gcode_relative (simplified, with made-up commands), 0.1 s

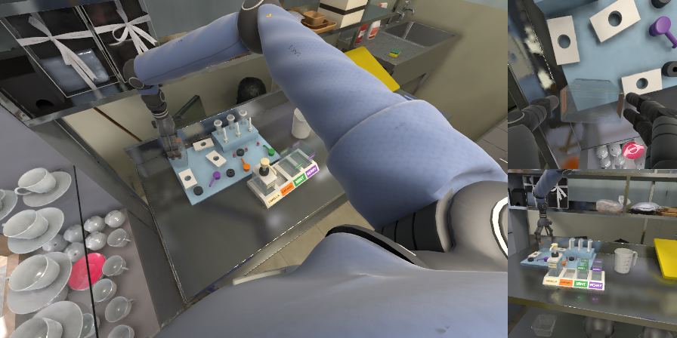R 868 54 124, 0 0 -100, -99 17 0, 114, tips 0 -70 176, 15 67 178, -15 67 178. Head -24 53. Camera 128 -32 807, 54 -24 -80, -40 -92 0

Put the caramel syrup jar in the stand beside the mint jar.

G91 G1 X-0.8 Y-0.2 Z-1.3 A0.0 B0.0 C0.0 S107.9
M100 (thumb) 0.0 1.7 0.0
M100 (index) 0.0 -1.6 0.0
M100 (middle) 0.0 -1.8 0.0
